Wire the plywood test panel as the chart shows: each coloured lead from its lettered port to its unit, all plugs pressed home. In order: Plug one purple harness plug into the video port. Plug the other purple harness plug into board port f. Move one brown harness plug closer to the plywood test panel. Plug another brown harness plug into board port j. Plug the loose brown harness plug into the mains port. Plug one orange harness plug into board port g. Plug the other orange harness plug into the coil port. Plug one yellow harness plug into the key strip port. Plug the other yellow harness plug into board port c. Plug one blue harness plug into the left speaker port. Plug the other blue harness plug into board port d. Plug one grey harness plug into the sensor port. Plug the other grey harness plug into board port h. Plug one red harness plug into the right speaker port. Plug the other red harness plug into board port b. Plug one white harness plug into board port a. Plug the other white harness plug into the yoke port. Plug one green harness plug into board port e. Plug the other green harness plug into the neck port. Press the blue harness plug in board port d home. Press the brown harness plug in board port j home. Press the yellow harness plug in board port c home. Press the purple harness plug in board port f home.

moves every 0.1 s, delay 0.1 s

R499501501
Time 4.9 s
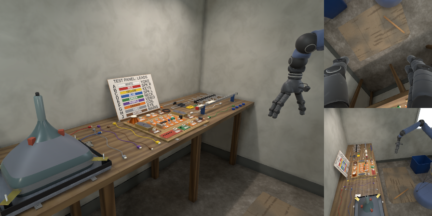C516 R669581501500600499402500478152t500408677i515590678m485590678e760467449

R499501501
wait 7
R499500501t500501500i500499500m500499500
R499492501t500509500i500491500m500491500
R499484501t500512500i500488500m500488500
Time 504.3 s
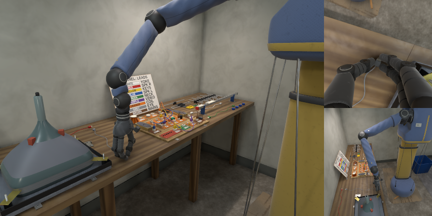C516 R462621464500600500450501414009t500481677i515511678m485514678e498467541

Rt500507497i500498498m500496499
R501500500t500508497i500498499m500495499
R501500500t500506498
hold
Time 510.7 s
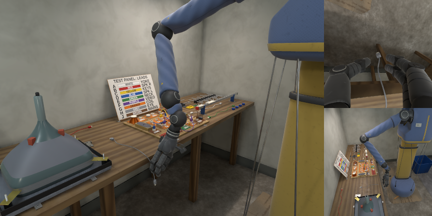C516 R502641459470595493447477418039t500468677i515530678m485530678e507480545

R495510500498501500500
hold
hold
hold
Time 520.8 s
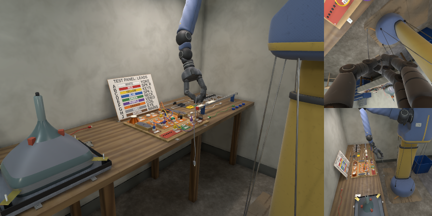C516 R556567516524585453597481514000t500489675i515517679m485499673e565396600

R515522539508491501500
R501525534508492499500
R487528530508493498500
R476531526508494498500
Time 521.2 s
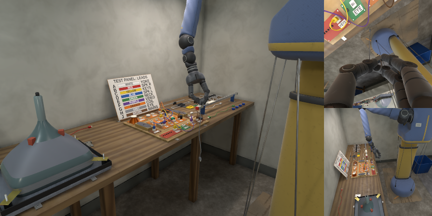C516 R561576533528590465595479523000t500489675i515517679m485499673e558399598

R470533524508494498500
R468533523508494497500e468528489
R469532523508494497500e468530487
R472529521507495498500e473527488
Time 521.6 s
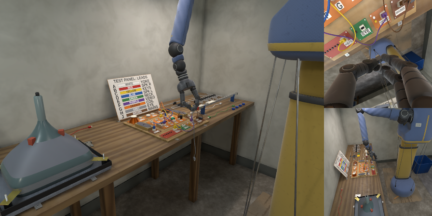C516 R549590544534591477592473529000t500489675i515517679m485499673e544410593

R476525517506496498500
R483518512505497499500
R489511507503497500500
R495505503502498500500
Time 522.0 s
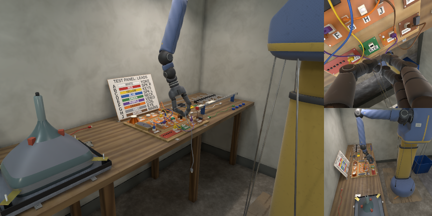C516 R540599551538591484590468531000t500489675i515517679m485499673e538416590

hold
hold
hold
hold
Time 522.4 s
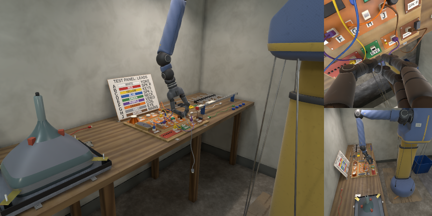C516 R539600552538591486589468532000t500489675i515517679m485499673e536418589

hold
hold
hold
hold
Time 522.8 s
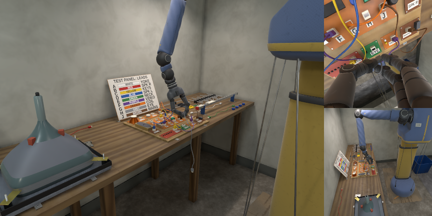C516 R539600552538591486589468532000t500489675i515517679m485499673e536418589

hold
hold
hold
hold
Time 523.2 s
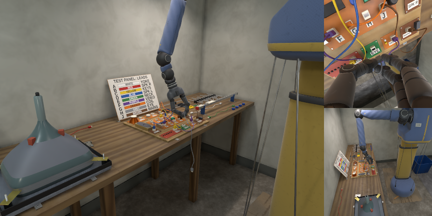C516 R539600552538591486589468532000t500489675i515517679m485499673e536418589

hold
hold
hold
hold
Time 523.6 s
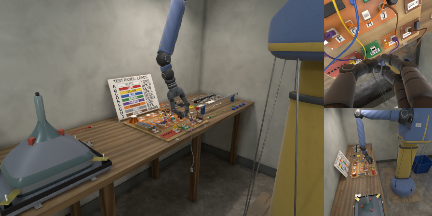C516 R539600552538591486589468532000t500489675i515517679m485499673e536418589

hold
hold
hold
hold
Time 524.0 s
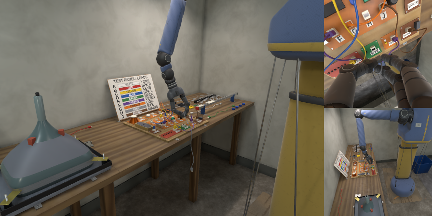C516 R539600552538591486589468532000t500489675i515517679m485499673e536418589

hold
hold
hold
R501504500500501500500
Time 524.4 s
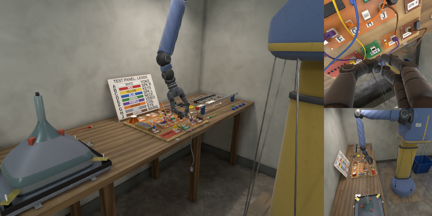C516 R539600552538591486589468532000t500489675i515517679m485499673e536418589

R500509501500501501500
R499515501500502501500
R499519501500502501500
R500519501500502501500
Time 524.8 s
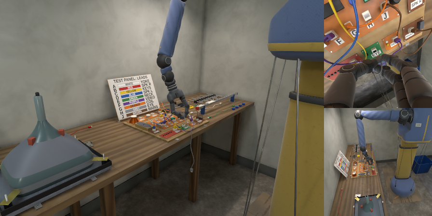C516 R538605553537592485590468530000t500489675i515517679m485499673e533421587

R502516500
R502510498
R502506498
R501503499
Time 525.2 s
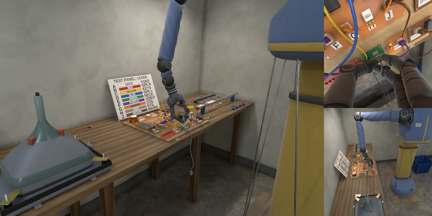C516 R539610552537592485590469529000t500489675i515517679m485499673e530425585

hold
hold
hold
hold
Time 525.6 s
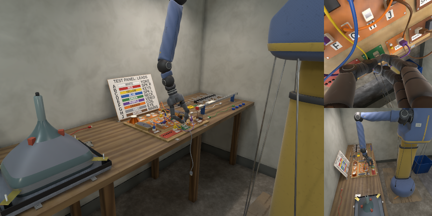C516 R539610552536592485590469529000t500489675i515517679m485499673e530425585

hold
R502501499
hold
R503502498
R503503498
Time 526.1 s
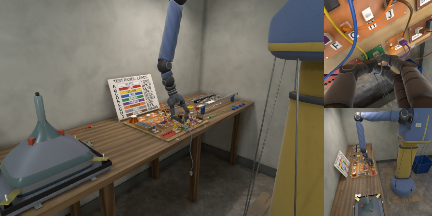C516 R539611552536592485590469529000t500489675i515517679m485499673e530425585

R502503498
R502503499
R501500500
hold
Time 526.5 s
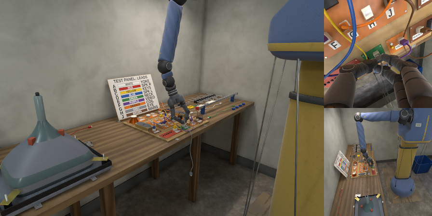C516 R539611552536592485590469529000t500489675i515517679m485499673e530426584

hold
hold
hold
hold
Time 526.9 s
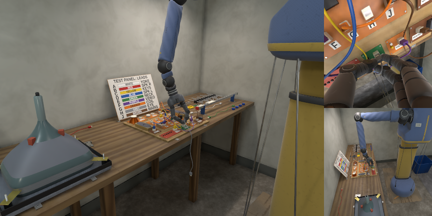C516 R539611552536592485590469529000t500489675i515517679m485499673e530425584

R502502499
R502504499
R501506499
R501506500
